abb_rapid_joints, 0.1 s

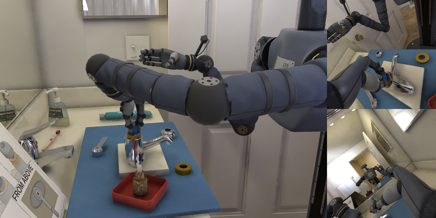R joints 6 14 19 141 43 -53 64, 494 -227 290, 62 78 -5, 75 -58 30, 96, tips 15 -12 123, 21 106 124, 4 106 125, -13 107 122, -28 104 102. L joints 84 17 -77 60 117 -91 -80, 560 30 126, 0 -2 -100, 57 82 -1, 13, tips 16 -31 125, 23 -58 125, 7 -61 125, -10 -43 56, -22 -42 51. Torso joints 623. Base. Camera 493 870 453, -2 -95 -31, -100 3 -1
T_ROB_R: MoveAbsJ [6.3,14.4,18.5,140.9,43.4,-52.9,63.6], vmax, fine, tool0;
T_ROB_R: g_MoveTo 96.0;
T_ROB_R: Set_thumb [15.0,-12.0,123.1];
T_ROB_R: Set_index [21.1,105.7,124.2];
T_ROB_R: Set_middle [4.0,106.3,125.3];
T_ROB_R: Set_ring [-12.5,106.7,121.6];
T_ROB_R: Set_little [-28.1,104.4,102.2];
T_ROB_L: MoveAbsJ [84.5,16.9,-77.1,60.4,117.1,-90.8,-80.3], vmax, fine, tool0;
T_ROB_L: g_MoveTo 13.0;
T_ROB_L: Set_thumb [15.8,-31.4,124.7];
T_ROB_L: Set_index [23.1,-57.7,125.4];
T_ROB_L: Set_middle [6.5,-61.1,124.6];
T_ROB_L: Set_ring [-10.3,-43.0,56.1];
T_ROB_L: Set_little [-21.9,-41.9,50.8];
Set_torso [622.6];
Set_base [0.0,0.0,0.0];

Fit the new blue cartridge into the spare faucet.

T_ROB_R: MoveAbsJ [6.4,14.3,18.5,140.8,43.3,-52.9,63.6], vmax, fine, tool0;
T_ROB_L: MoveAbsJ [84.8,16.9,-78.1,60.1,117.9,-90.4,-80.8], vmax, fine, tool0;
T_ROB_L: g_MoveTo 0.0;
T_ROB_L: Set_thumb [17.1,-51.5,118.3];
T_ROB_L: Set_index [21.3,-46.1,120.5];
T_ROB_L: Set_middle [5.9,-51.0,120.1];
T_ROB_L: Set_ring [-10.6,-42.5,55.8];
T_ROB_L: Set_little [-21.6,-41.8,50.7];
